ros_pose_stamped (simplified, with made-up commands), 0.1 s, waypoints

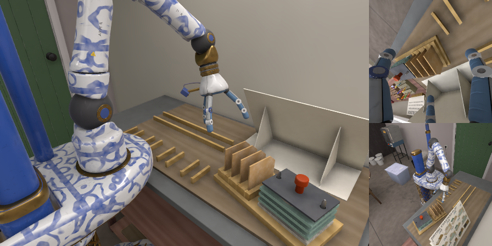R 380 -191 1001, -8 -36 -93, 95 25 -18, 142, tips 0 -82 147, 71 41 147, -71 41 146. Base. Camera -169 -596 1360, 61 64 -47, 71 -71 -4
pose: {position: {x: 0.3805, y: -0.1911, z: 1.0007}, orientation: {x: 0.586, y: 0.788, z: -0.173, w: 0.076}}
gripper: {position: 0.1421}
thumb: {thumb_x: 0.0000, thumb_y: -0.0820, thumb_z: 0.1467}
index: {index_x: 0.0710, index_y: 0.0408, index_z: 0.1469}
middle: {middle_x: -0.0709, middle_y: 0.0412, middle_z: 0.1465}
base: {forward: 0.0000, left: 0.0000, turn_left: 0.000}

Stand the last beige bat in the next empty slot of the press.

finished: true
